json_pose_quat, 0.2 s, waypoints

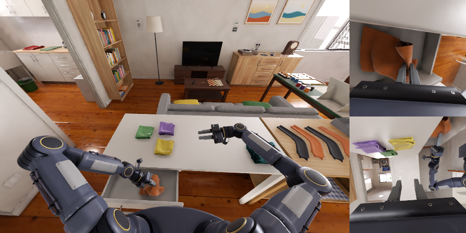R 523 -127 1038, 0 97 -24, -100 0 0, 31. L 310 151 812, 0 -54 -84, 1 -84 54, 8. Base. Camera 57 5 1597, 75 4 -66, 5 -100 0
{"right": {"position": [0.523, -0.127, 1.038], "rotation": [0.434, -0.558, 0.557, 0.436], "gripper": 0.031}, "left": {"position": [0.310, 0.151, 0.812], "rotation": [0.279, 0.960, 0.003, 0.002], "gripper": 0.008}, "base": [0.000, 0.000, 0.000]}

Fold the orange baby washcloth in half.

{"right": {"position": [0.523, -0.128, 1.038], "rotation": [0.435, -0.558, 0.557, 0.436]}, "left": {"position": [0.310, 0.167, 0.847], "rotation": [0.220, 0.976, 0.003, 0.002], "gripper": 0.006}}
